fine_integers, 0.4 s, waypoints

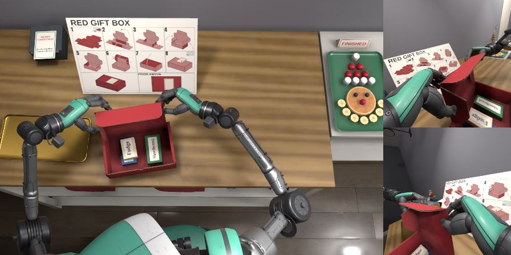R 542 -93 1043, -4 87 -49, 89 25 38, 0, tips 21 42 123, 23 60 126, 4 49 121, -12 52 121, -27 54 109. L 536 92 1039, -8 -59 -81, -78 53 -32, 58, tips 14 -9 124, 21 -83 126, 4 -82 125, -12 -83 121, -28 -85 109. Base. Camera 101 -121 2164, 31 -5 -95, -15 -99 0
54235,-9250,104300,-11887,-19878,-11374,0,2080,4221,12331,2298,5965,12560,364,4898,12135,-1247,5228,12146,-2721,5444,10949,53607,9167,103859,11529,-24441,7483,5812,1387,-935,12427,2081,-8261,12556,358,-8233,12537,-1234,-8301,12130,-2766,-8488,10908,0,0,0

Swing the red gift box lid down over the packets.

51235,-9055,104333,-10506,-22042,-13816,0,1538,6492,11241,2004,3884,11656,436,4268,11756,-1246,5246,12147,-2714,5439,10950,50270,8675,103222,11416,-25140,8184,5565,1587,-1235,12427,2077,-8277,12557,363,-8198,12590,-1232,-8315,12131,-2791,-8447,10903,8,-3,0
